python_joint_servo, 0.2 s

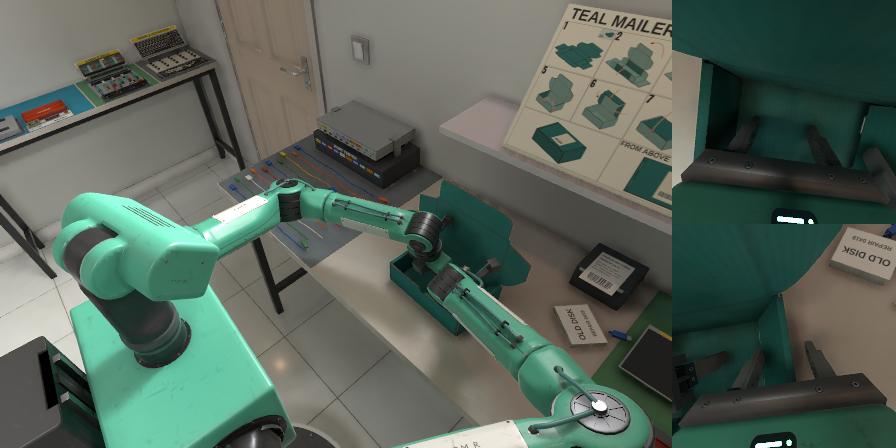R joints 99 30 -114 106 58 -64 87, 657 -110 41, 54 0 -84, 1 -100 1, 60. L joints 76 20 -81 87 63 -87 67, 665 37 15, 25 0 -97, 2 -100 0, 70. Torso joints 589. Base. Camera 116 -423 895, 37 63 -69, 80 -59 -10
right.servo_j([1.735, 0.528, -1.992, 1.842, 1.004, -1.112, 1.516])
right.gripper.move(0.060)
left.servo_j([1.318, 0.342, -1.420, 1.516, 1.096, -1.521, 1.170])
left.gripper.move(0.070)
torso.move(0.589)
base.move(0.000, 0.000, 0.000)

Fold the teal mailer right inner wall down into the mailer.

right.servo_j([1.728, 0.530, -2.021, 1.852, 0.922, -1.093, 1.569])
left.servo_j([1.307, 0.342, -1.425, 1.509, 1.093, -1.508, 1.164])
